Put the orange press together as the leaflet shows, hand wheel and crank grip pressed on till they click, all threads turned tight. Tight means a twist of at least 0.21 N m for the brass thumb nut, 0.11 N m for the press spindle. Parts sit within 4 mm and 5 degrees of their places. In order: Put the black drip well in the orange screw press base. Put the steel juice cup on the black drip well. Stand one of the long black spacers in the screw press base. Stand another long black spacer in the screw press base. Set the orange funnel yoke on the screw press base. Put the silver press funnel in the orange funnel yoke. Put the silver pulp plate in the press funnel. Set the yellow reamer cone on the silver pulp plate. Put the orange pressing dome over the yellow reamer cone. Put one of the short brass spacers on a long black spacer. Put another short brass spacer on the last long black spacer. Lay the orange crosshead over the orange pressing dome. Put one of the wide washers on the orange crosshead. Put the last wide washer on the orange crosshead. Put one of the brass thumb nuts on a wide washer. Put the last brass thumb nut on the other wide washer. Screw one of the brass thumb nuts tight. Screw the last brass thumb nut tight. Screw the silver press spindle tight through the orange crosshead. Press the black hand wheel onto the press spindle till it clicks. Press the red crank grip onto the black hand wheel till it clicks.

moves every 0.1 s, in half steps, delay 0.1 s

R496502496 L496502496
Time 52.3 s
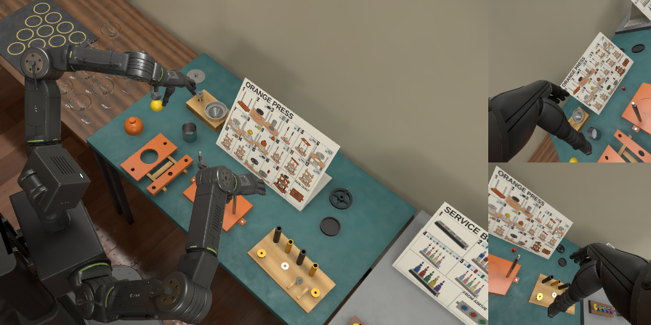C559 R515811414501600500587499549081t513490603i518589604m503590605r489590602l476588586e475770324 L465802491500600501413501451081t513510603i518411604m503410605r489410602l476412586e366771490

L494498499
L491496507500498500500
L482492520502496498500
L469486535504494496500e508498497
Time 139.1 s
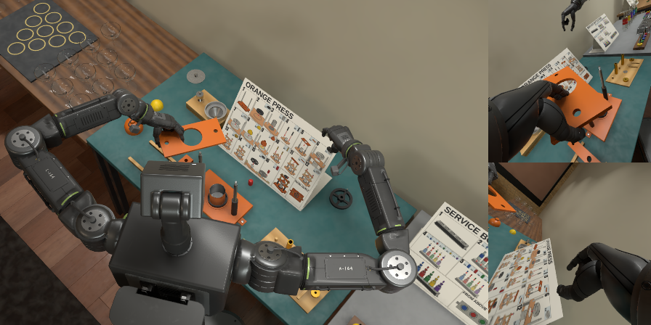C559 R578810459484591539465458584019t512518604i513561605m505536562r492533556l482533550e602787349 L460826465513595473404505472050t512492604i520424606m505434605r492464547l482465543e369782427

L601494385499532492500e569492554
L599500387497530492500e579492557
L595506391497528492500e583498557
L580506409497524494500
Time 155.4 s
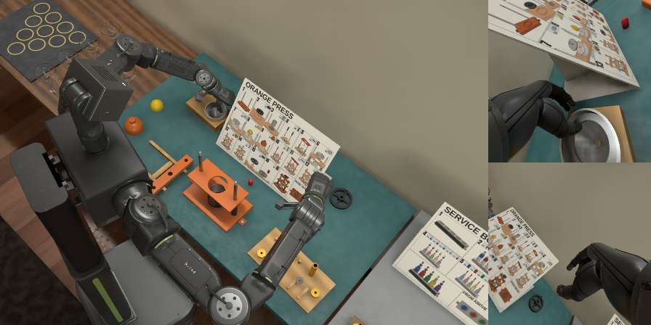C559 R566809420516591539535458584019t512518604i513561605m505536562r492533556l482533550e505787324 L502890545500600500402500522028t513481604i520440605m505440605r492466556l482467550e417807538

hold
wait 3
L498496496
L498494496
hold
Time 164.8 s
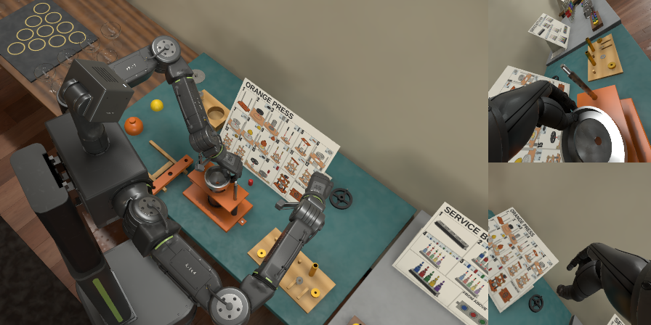C559 R566809420516591539535458584019t512518604i513561605m505536562r492533556l482533550e505787324 L507861454497600499403497522000t513467604i520456605m506458605r491464547l482465543e451789521

L500524496
L500524498e502512496
L498524498
L498524498
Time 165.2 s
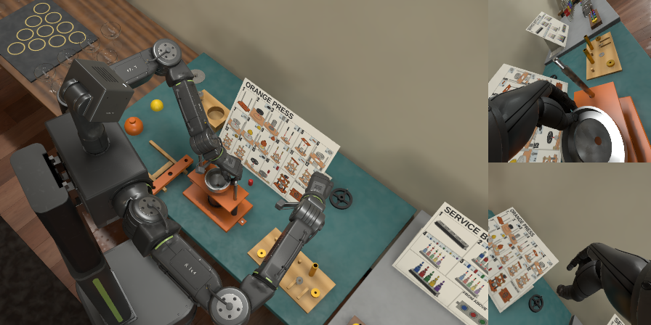C559 R566809420516591539535458584019t512518604i513561605m505536562r492533556l482533550e505787324 L507864454497600499403497522000t513467604i520456605m506458605r491464547l482465543e451791520

L498524496
L498522496
L498516496
hold
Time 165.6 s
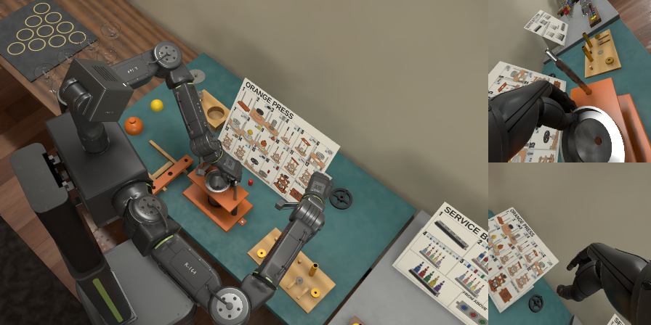C559 R566809420516591539535458584019t512518604i513561605m505536562r492533556l482533550e505787324 L507868454497600499403497522000t513467604i520456605m506458605r491464547l482465543e451793520

hold
hold
Lt502473485i496513493m498515490
L500500496t500490496i498505498m499506497
Lt500501500i501500500m500499500
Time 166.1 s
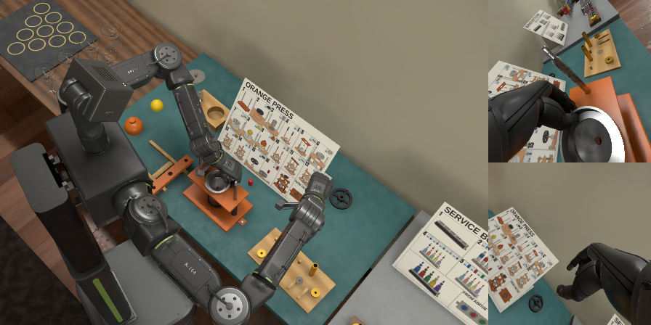C559 R566809420516591539535458584019t512518604i513561605m505536562r492533556l482533550e505787324 L507869454497600499403497522000t513467604i519456605m505458605r491464547l482465543e451794520

Lt500501500i501499500
L498500498t500501500i501498500m500498500
Lt500501500i500497500m500498500
Lt500504500i500494500m500492500r500501501l500500501
Lt500510500i500490500m500487500r500500503l501502502
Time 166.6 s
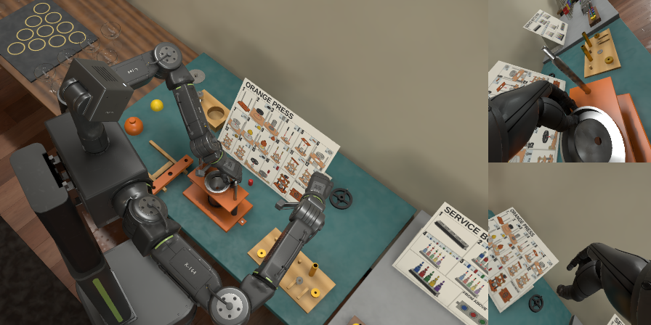C559 R566809420516591539535458584019t512518604i513561605m505536562r492533556l482533550e505787324 L507869454497600499403497522003t513470604i521454605m505456605r491464547l482465543e451794520

Lt500508500r500502505l500501504
Lt500504500i499494500r500501503l500501503
L500496496m500498500r500502503
L500480496t500504500i500495500m500496500r500501503l500500501
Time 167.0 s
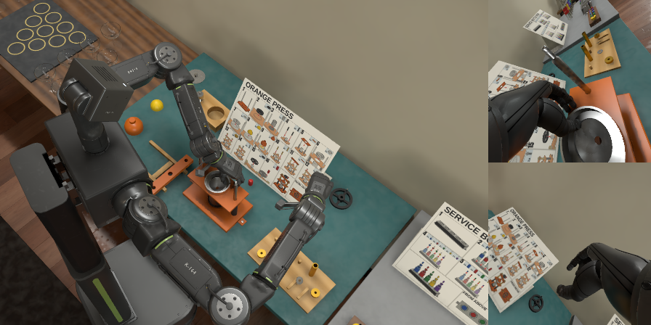C559 R566809420516591539535458584019t512518604i513561605m505536562r492533556l482533550e505787324 L507869454497600499403497522022t513478604i520444605m505444605r492466551l482467546e451794520

L500462502500498500500i500496500l500500501
L500446526500492500500l500500501
L501438556500484500500r500500502l501500501e469448537
L500438592502474500500l501500501
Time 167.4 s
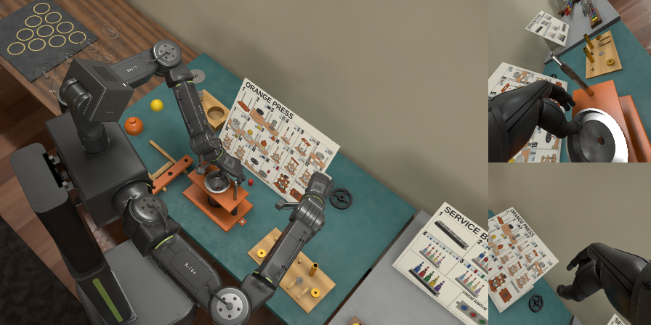C559 R566809420516591539535458584019t512518604i513561605m505536562r492533556l482533550e505787324 L507864455497600499402497521029t513481604i520440605m505440605r492467554l482467548e451791521

L498442619502468500500l500500501
L493450633502462500500l500500501
L486458642502460500500l500500501e415466562
L472466643500460500500e405472560
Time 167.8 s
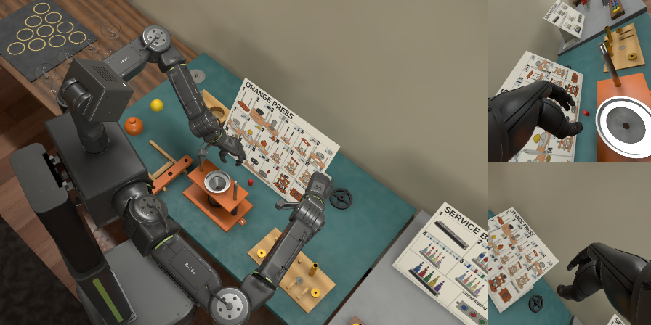C559 R566809420516591539535458584019t512518604i513561605m505536562r492533556l482533550e505787324 L507855471498600499400498507030t513482604i520440605m505440605r492467556l482467549e442784529

L462474644502460500500l500500501e402478555
L452484643502460500500e396488551
L446490643502460500500e395496543
L446498643502458500500e399498537
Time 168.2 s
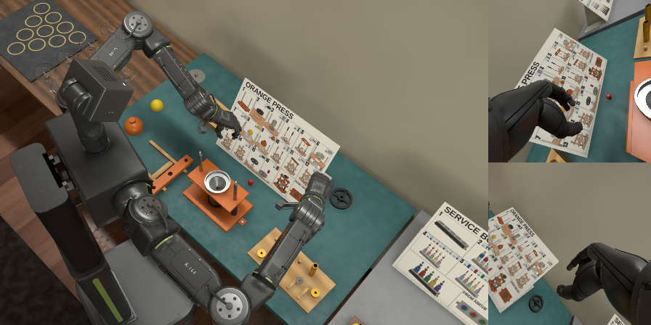C559 R566809420516591539535458584019t512518604i513561605m505536562r492533556l482533550e505787324 L502851493498600499401498486030t513482604i520440605m505440605r492467556l482467550e427780538

L448506643502456500500
L452514643502454500500
L456524644502452500500
L460530644502450500500e443520511
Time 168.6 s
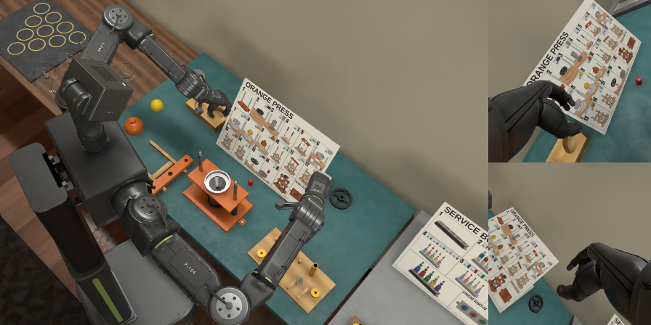C559 R566809420516591539535458584019t512518604i513561605m505536562r492533556l482533550e505787324 L495851515499600499407498464030t513482604i520440605m505440605r492467556l482467550e412780543

L464536644502448500500e458518506
L466544641502448500500e472518504
L468548641504450500500e482520502
L466552639504454500500e488522501
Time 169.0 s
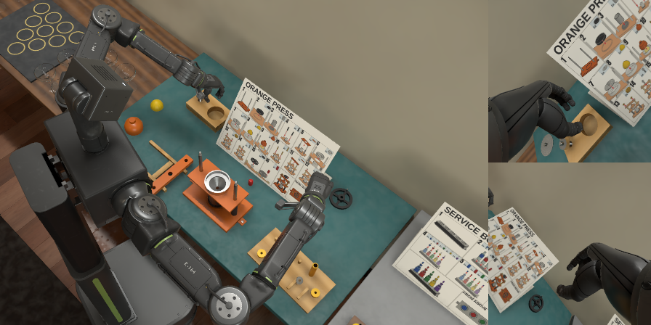C559 R566809420516591539535458584019t512518604i513561605m505536562r492533556l482533550e505787324 L489856537499600498420498441030t513482604i520440605m505440605r492467556l482467550e403783545

L464554638504460500500
L460558636502464500500
L457562632502470500500
L455564630502474500500
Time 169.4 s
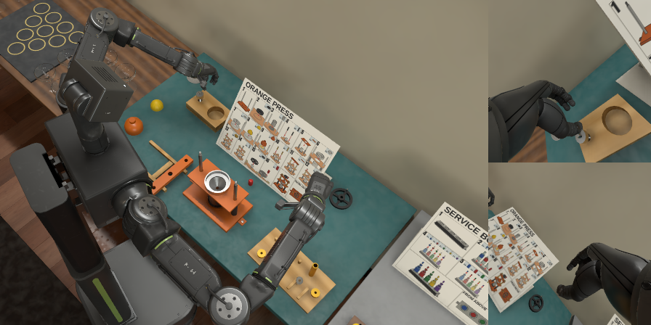C559 R566809420516591539535458584019t512518604i513561605m505536562r492533556l482533550e505788324 L484865559499600499435499424030t513482604i520440605m505440605r492467556l482467550e400786545

L455568628502478500500e522536496
L453570627504482500500e528536494
L452570625504482500500e539540491
L452570623504484500500e551548488
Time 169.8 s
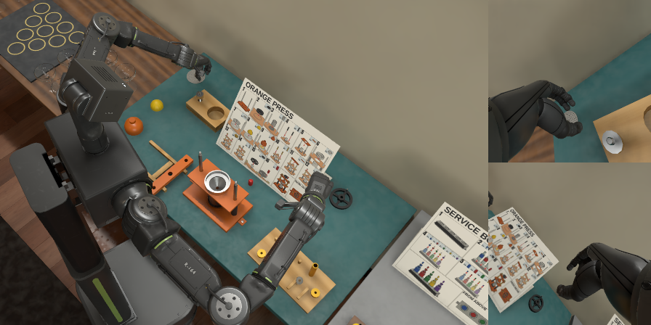C559 R566809420516591539535458584019t512518604i513561605m505536562r492533556l482533550e505787324 L477875579499600499445498416030t513482604i520440605m505440605r492467556l482467550e401791545

L456566614504486498500
L466562589504488498500
L477556558
L488538529
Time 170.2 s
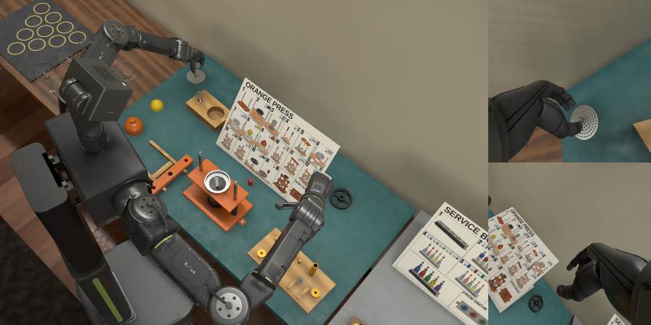C559 R566809420516591539535458584019t512518604i513561605m505536562r492533556l482533550e505787324 L471886597499600499452499412030t513482604i520440605m505440605r492467556l482467550e406798543

L495522508
hold
hold
hold
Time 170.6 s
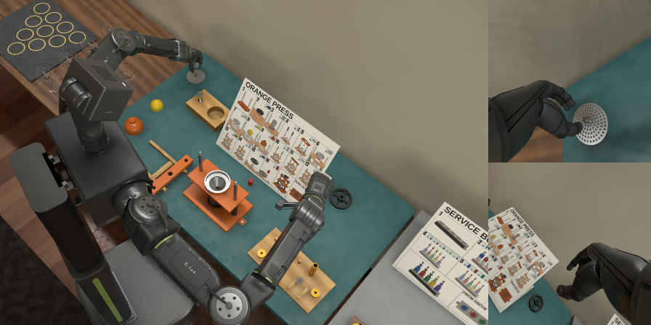C559 R566809420516591539535458584019t512518604i513561605m505536562r492533556l482533550e505787324 L469891602500600500454500411030t513482604i520440605m505440605r492467556l482467550e410802541

L497498492500500500500
hold
hold
hold
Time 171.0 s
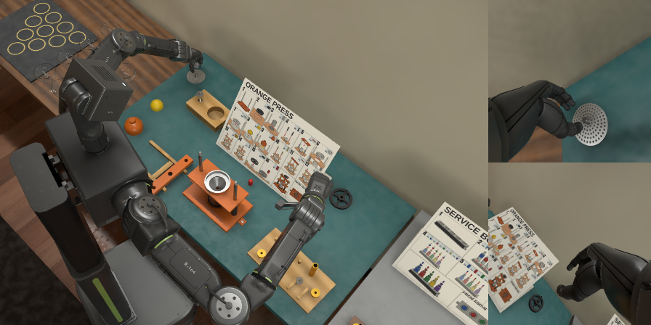C559 R566809420516591539535458584019t512518604i513561605m505536562r492533556l482533550e505787324 L469891602500600500454500411030t513482604i520440605m505440605r492467556l482467550e411803541

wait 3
L497496488
L497494486
hold
hold
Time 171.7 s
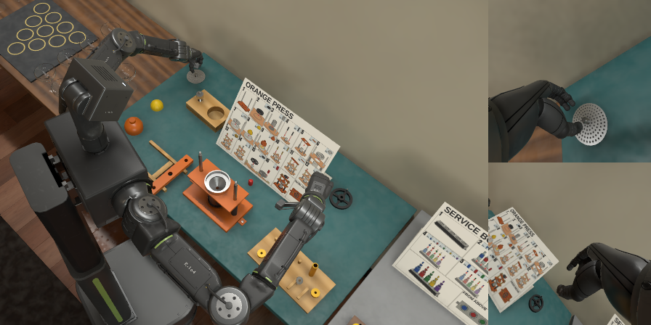C559 R566809420516591539535458584019t512518604i513561605m505536562r492533556l482533550e505787324 L469891602500600500454500411030t513482604i520440605m505440605r492467556l482467550e410803541

hold
hold
L497508490
L497518486t500490498i500504499m500505498r500500499l501500499
L499530484t500498500i500501500m500502500r500499500l501500500
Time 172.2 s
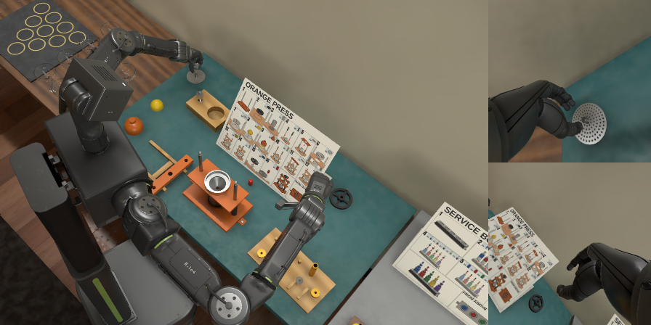C559 R566809420516591539535458584019t512518604i513561605m505536562r492533556l482533550e505787324 L469891602500600500454500411030t513482604i520440605m505440605r492467556l482467550e410802541

L499536484t501490498i499505499m500505499r500500499
L497534488t502479493i499511498m499510497r500500498l500500498
L497532488t500503501i500499501m500498501r500500501l500500501
L497520488500500500500m500495502r500500501l500500501
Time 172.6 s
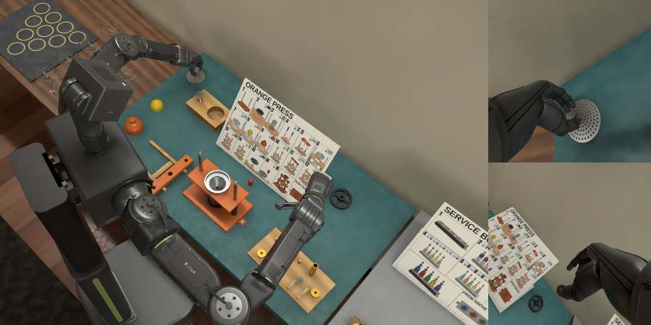C559 R566809420516591539535458584019t512518604i513561605m505536562r492533556l482533550e505787324 L469896601500600500454500411012t514470602i519446604m505446604r492466555l482467549e412806540

Lt498517504
Lt498519505
Lt498522505
Lt500508502
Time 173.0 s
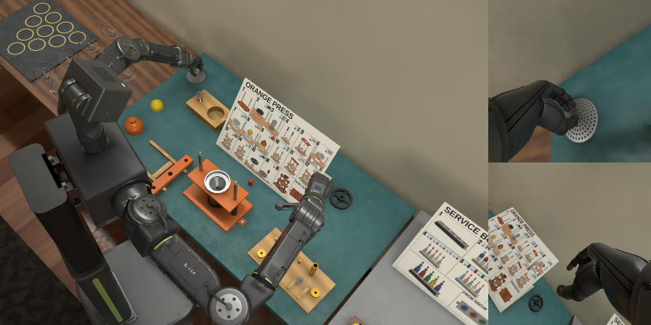C559 R566809420516591539535458584019t512518604i513561605m505536562r492533556l482533550e505787324 L470899600500600499454500411021t513475603i520441606m505442605r492466556l482467550e414809539

Lt500499500
hold
Lt500497500
Lt500498500
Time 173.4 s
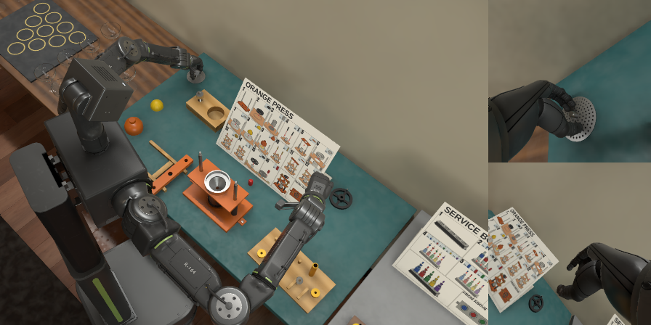C559 R566809420516591539535458584019t512518604i513561605m505536562r492533556l482533550e505787324 L470900600500600500453500411028t512482605i520441606m505441606r492466556l482467550e414809538

L495494490
hold
L495494490
hold
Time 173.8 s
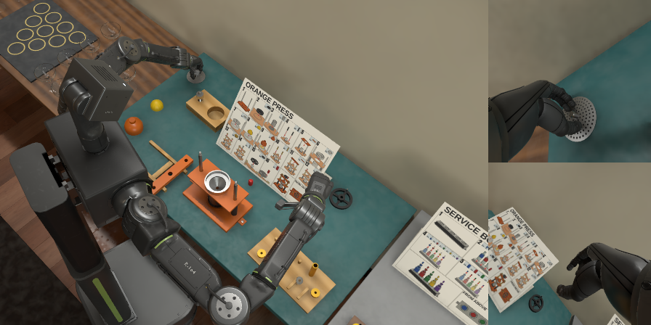C559 R566809420516591539535458584019t512518604i513561605m505536562r492533556l482533550e505787324 L469899600500600500454500411027t512480605i520441606m505441606r492466556l482467550e414809539

hold
hold
Lt500493500i500506500m500506500
hold
Lt500494500i500507500m500506500
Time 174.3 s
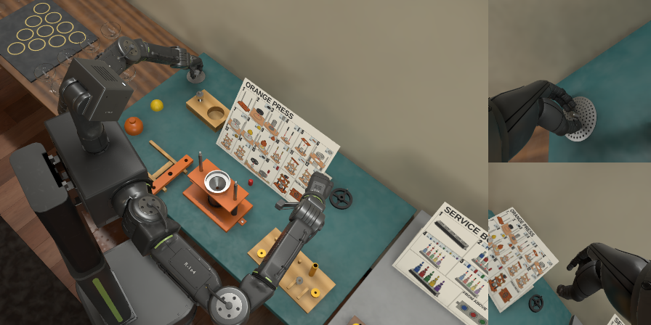C559 R566809420516591539535458584019t512518604i513561605m505536562r492533556l482533550e505787324 L469899600500600499454500411021t512477605i520444606m505444606r492466556l482467550e414809539

Lt500494500i500507500m500506500
Lt500494500i500507500m500506500
Lt500494499i500507499m500506499
Lt500498499i500506499
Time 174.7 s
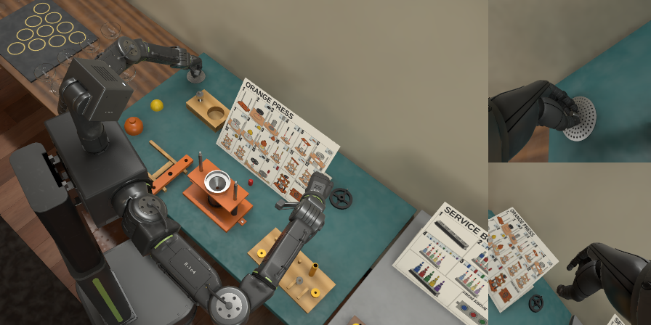C559 R566809420516591539535458584019t512518604i513561605m505536562r492533556l482533550e505787324 L469899600500600499453500411007t512471605i520452606m505451606r492466556l482467550e414809539

Lt501493498i499503499r500500499
Lt501488496i499504498m500504498r500500498l500500498
Lt502484494i498505497m500505497r500500497
Lt502485495
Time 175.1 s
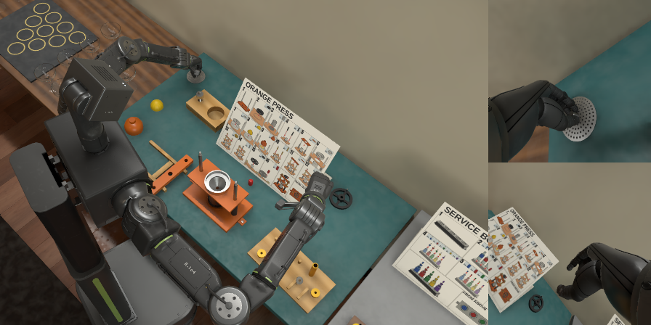C559 R566809420516591539535458584019t512518604i513561605m505536562r492533556l482533550e505787324 L469899600500600499454500411005t512470605i520453606m505452606r492466554l482467549e414809539

Lt502487496i498507498r500500498l501500498
Lt501488496m499506497r500500498
Lr500500498l501500498
hold
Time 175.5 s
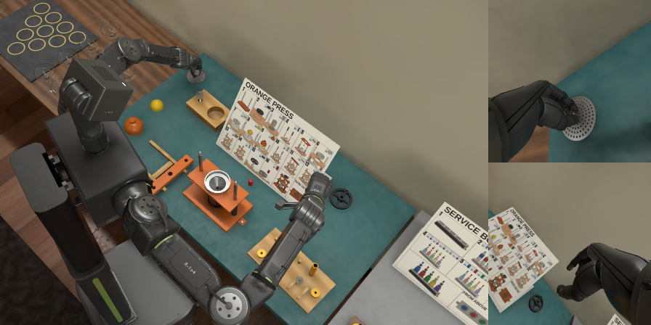C559 R566809420516591539535458584019t512518604i513561605m505536562r492533556l482533550e505787324 L469899600500600500453500411004t512469605i520453606m505452605r492467552l483467547e414809539

Li499507497r500500498l500500498
hold
L497484490
L497462490t502488496r500499498l500499498
L506434481500504500500
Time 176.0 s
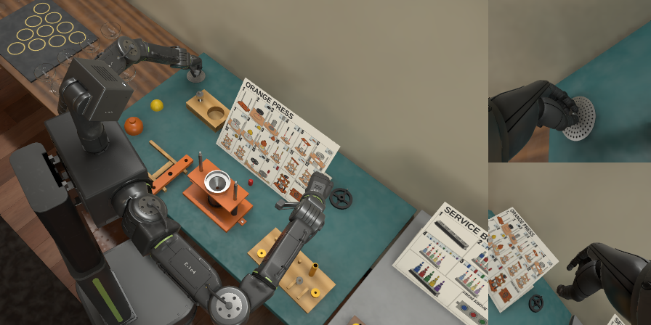C559 R566809420516591539535458584019t512518604i513561605m505536562r492533556l482533550e505787324 L470899600500600499454500411004t512469604i520454605m504452605r492467550l482467545e414809539

L521406464502510500500e470430525
L533388443500518500500e464420525
L541380422500524500500r499499499l500499499e462416521
L542386402500530500500
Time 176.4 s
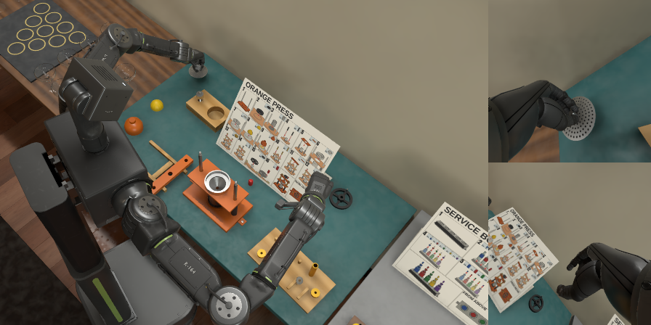C559 R566809420516591539535458584019t512518604i513561605m505536562r492533556l482533550e505787324 L473886596500600500449500414004t512469605i520454605m504452605r492466548l482466543e408799542

L540398382500538500500
L539418366500542500500
L542436356498546500500
L541454348498542500500e498478502
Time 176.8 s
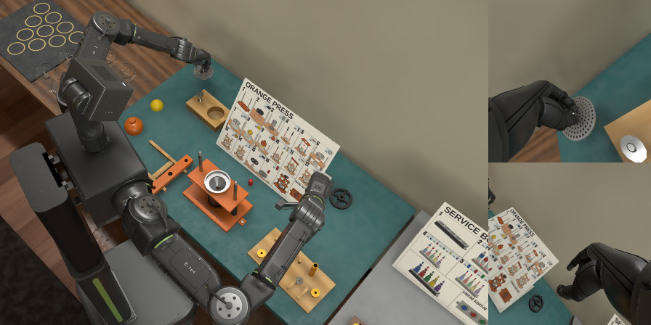C559 R566809420516591539535458584019t512518604i513561605m505536562r492533556l482533550e505787324 L479871580500600501434501425004t512469605i520454605m504452605r491465547l482465542e400789545

L535466342498534500500
L524476339498524500500
L514482340498516500500
L508486355498510500500
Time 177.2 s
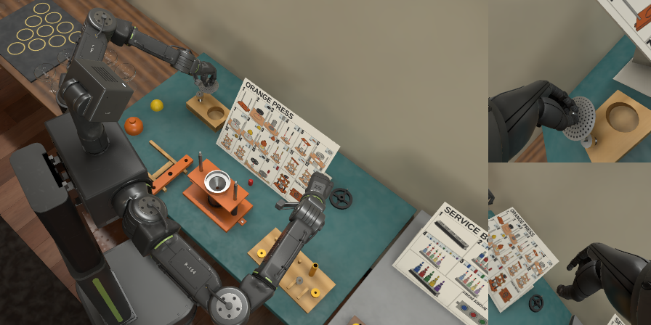C559 R566810420516591539535458584019t512518604i513561605m505536562r492533556l482533550e505788324 L485866557501600501422501437004t512469605i520454605m504452605r491465547l482465542e398786545

L503490377500508500500
L502492411e526500498
L499496446
hold
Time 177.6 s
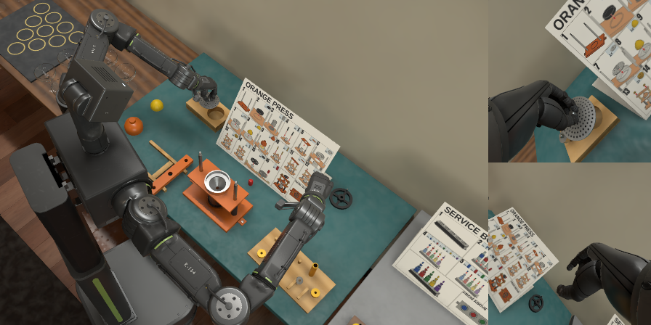C559 R566809420516591539535458584019t512518604i513561605m505536562r492533556l482533550e505787324 L486864540501600501420501440004t512469605i520454605m504452605r491465547l482465542e400787545

hold
hold
hold
hold
hold
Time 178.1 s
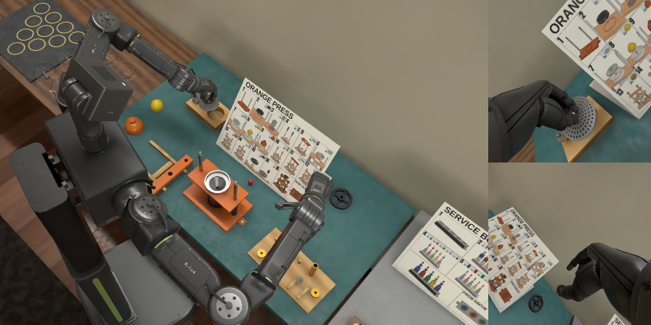C559 R566809420516591539535458584019t512518604i513561605m505536562r492533556l482533550e505787324 L486864538501600501419501441004t512469605i520454605m504452605r491465547l482465542e401786545

hold
L502502500
hold
hold
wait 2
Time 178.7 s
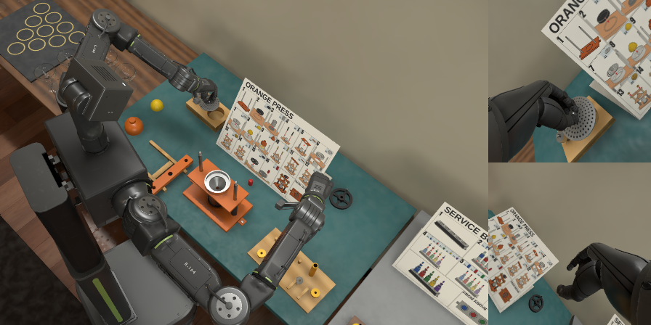C559 R566809420516591539535458584019t512518604i513561605m505536562r492533556l482533550e505787324 L486864538501600501419501441004t512469605i520454605m504452605r491465547l482465542e401787545

B500499501
B497493507
B492480518
B486465530
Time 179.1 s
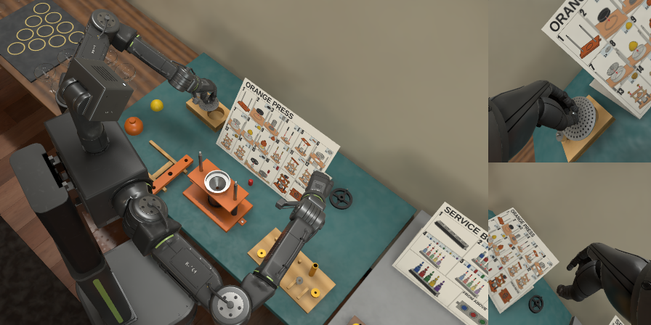C559 R566809421516591539534458584019t512518604i513561605m505536562r492533556l482533550e506787324 L485865538501600500420501440004t512469605i520454605m504452605r491465547l482465542e401787544

B482454540
B479447547
B479443550
B480444549
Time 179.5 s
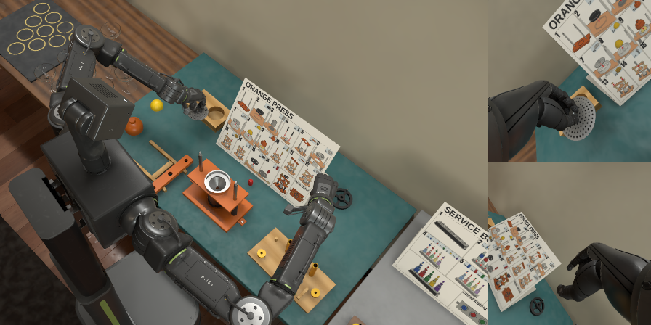C559 R569809418511591540524458588019t512518604i513561605m505536562r492533556l482533550e517786314 L474864525501600501428501431004t512469605i520454605m504452605r491465547l482465542e391786524

B482450545
L480506506498500500500 B485461536
B490474523
B496489510
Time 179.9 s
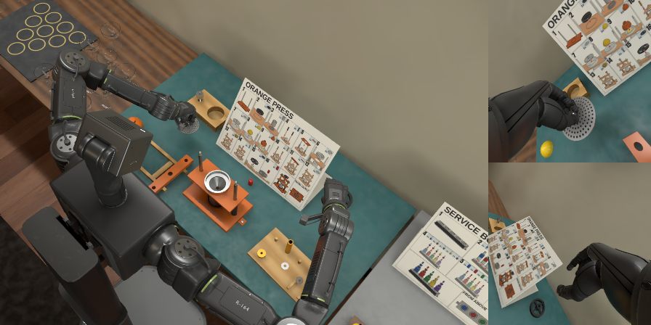C559 R573810416506591542514458590019t512518604i513561605m505536562r492533556l482533550e533785306 L467864511500600501436501423004t512469605i520454605m504452605r491465547l482465542e379786499

hold
hold
L500504500
hold
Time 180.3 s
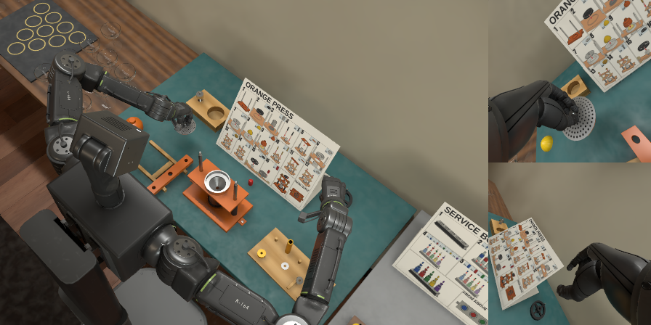C559 R573810418506591541513458590019t512518604i513561605m505536562r492533556l482533550e536785306 L465865512500600500437500422004t512469605i520454605m504452605r491465547l482465542e378786495

hold
hold
hold
Li498507497r500499500
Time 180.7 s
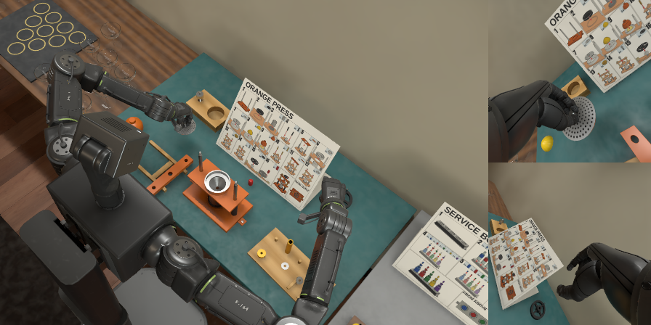C559 R572809416506591542513458590019t512518604i513561605m505536562r492533556l482533550e535785305 L465864511500600501437500422004t512469605i520454605m504452605r491465547l482465542e378786495

hold
hold
hold
R494502497 L513494487500502500500
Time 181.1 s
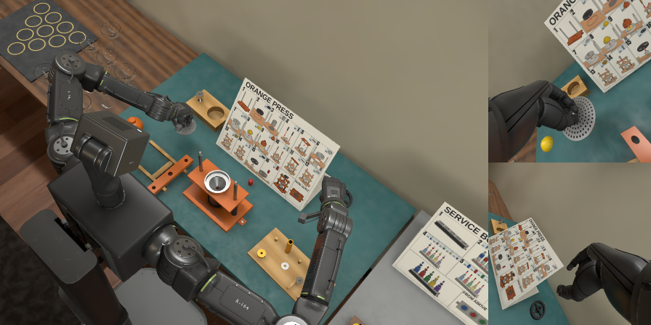C559 R573809417506591541513458590019t512518604i513561605m505536562r492533556l482533550e535785305 L465864511500600500437500422003t512469605i520454605m504452605r491464547l482465542e378786495

L534490479500504500500
L565482464500506500500
L588476452500508500500
L607470441500510500500e631490509
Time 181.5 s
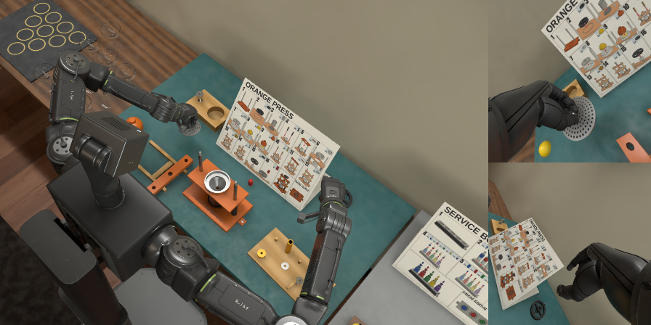C559 R572810417506591541513458590019t512518604i513561605m505536562r492533556l482533550e535785305 L471862508500600500435500424003t512469605i520454605m504452605r491464547l482465542e382786496

L615466434500514500500e639486502
L614458424500518500500
L607452417500524500500
L592450402500528500500
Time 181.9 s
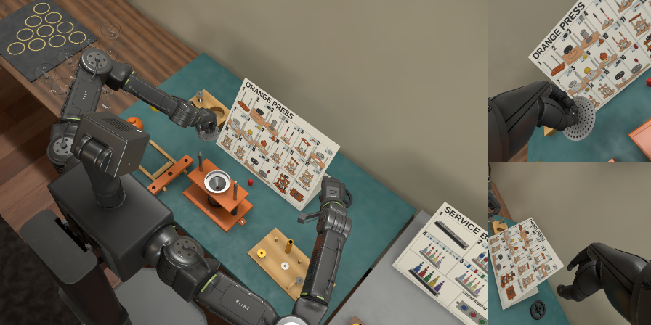C559 R572810417506591541513458590019t512518604i513561605m505536562r492533556l482533550e535786305 L489857499500600500430500429003t512469605i520454605m504452605r491464547l482465542e398784497

L577452391500530500500e599486481
L558464377500530500500e594490478
L539480366500530498500e586494477
L510500361500528498500
